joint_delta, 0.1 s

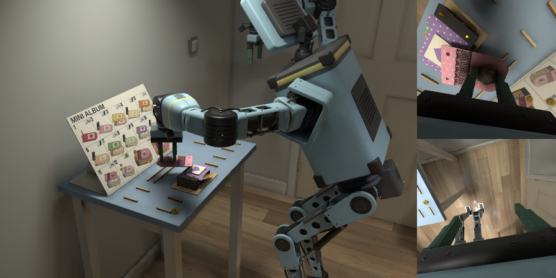R joints 13 137 31 108 -46 81 -144, 439 -305 286, 0 0 -100, 0 -100 0, 110. L joints 137 69 -109 103 95 -85 -31, 487 415 85, -1 0 -100, 89 45 0, 36. Torso joints 355. Base. Camera -253 1552 813, 41 -80 -44, -89 -45 0

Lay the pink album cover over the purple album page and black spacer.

L495514516539494489357493 B500500500
